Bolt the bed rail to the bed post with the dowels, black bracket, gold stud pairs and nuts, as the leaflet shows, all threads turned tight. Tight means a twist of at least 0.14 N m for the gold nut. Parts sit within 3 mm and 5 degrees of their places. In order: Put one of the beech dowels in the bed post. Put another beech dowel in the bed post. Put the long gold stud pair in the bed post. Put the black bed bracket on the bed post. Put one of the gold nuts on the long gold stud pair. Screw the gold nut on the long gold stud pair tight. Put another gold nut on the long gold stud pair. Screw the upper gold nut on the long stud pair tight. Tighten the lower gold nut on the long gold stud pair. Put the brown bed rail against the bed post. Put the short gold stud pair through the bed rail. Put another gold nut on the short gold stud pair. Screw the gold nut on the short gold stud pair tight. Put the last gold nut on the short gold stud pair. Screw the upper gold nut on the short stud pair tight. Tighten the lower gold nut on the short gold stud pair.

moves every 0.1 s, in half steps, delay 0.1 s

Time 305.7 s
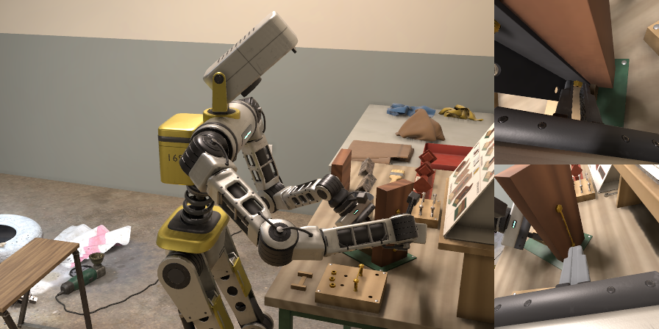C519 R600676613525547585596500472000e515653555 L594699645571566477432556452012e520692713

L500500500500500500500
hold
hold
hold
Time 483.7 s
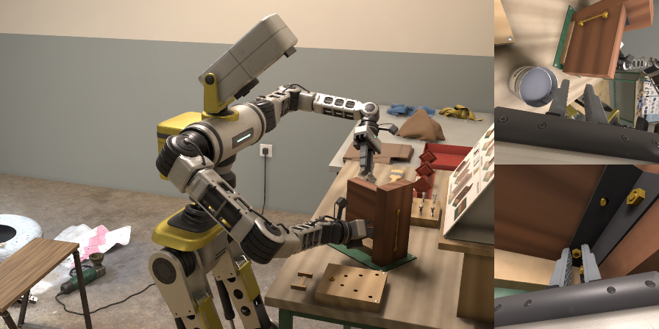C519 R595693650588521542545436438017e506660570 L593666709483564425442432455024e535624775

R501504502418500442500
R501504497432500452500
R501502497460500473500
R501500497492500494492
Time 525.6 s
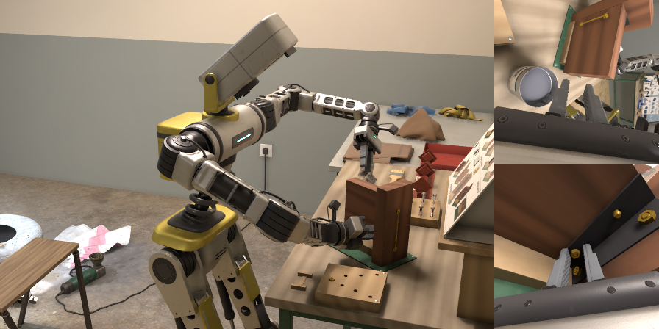C519 R595693650591515538532416457016e516648574 L593666709483564425442432455024e535624775

R501502497462500472500
R500502500492500494493e504496507
R500502500533500523500
R500498500562500543496
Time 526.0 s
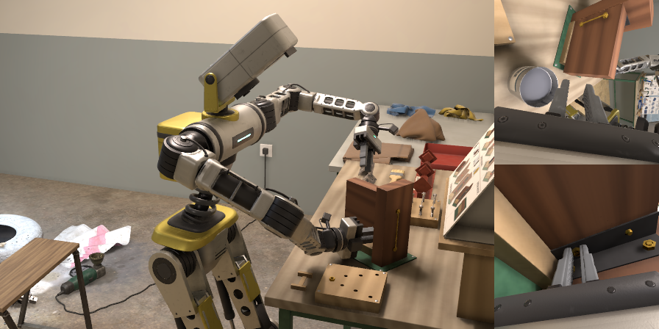C519 R595694649594505534511402485012e518648578 L593666709483564425442432455024e535624775

R499498498549500535500
R500498500519500513496
hold
hold
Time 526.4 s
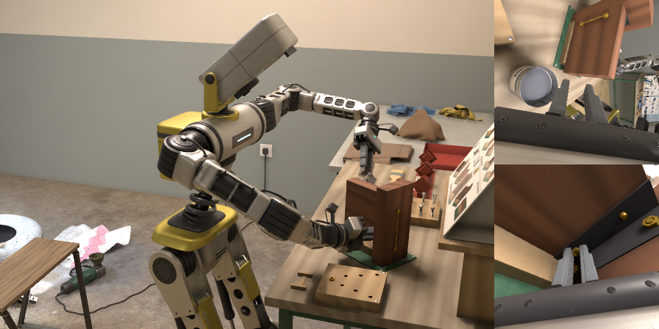C519 R595694649592515537531415457012e516648574 L593666709483564425442432455024e535623775

R500500500530500522500
R500498500562500541500
R500498500573500550500
R500498500568500548500
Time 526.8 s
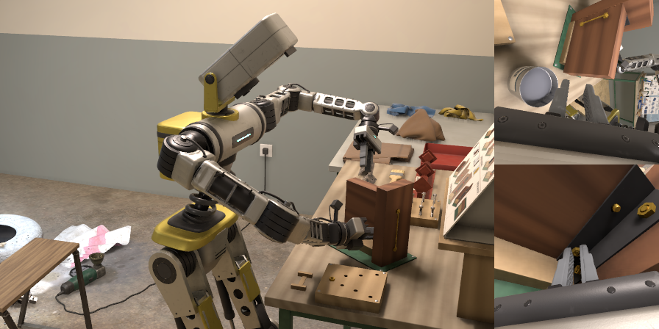C519 R595693649589521541543432441012e514648571 L593666709483564425442432455024e535623775

R499498498543500528500
R501498497512500505510
R500498500474500479504
R504492494442502458500
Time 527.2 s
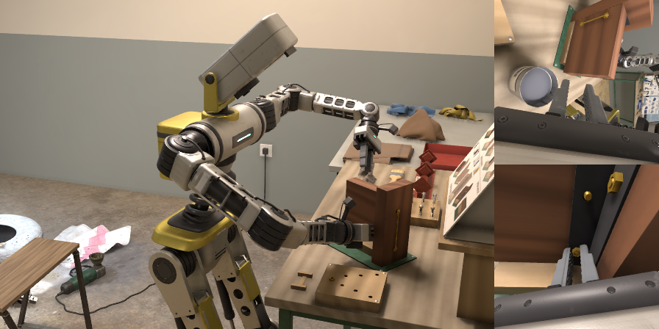C519 R594694650583526549556465425022e511651568 L593666709483564425442432455024e535623775

R504496501421500443500e536472533
R499502504411500438500
R500502500416500441500
R501502496432500452500
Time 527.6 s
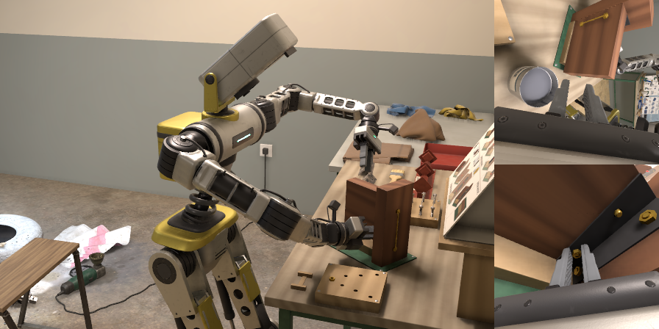C519 R595693650591515538532416456016e517647574 L593666709483564425442432455024e535624775

R503502495462500472500
R501502497492500494492
R500502500527500519500
R500498500557500540500
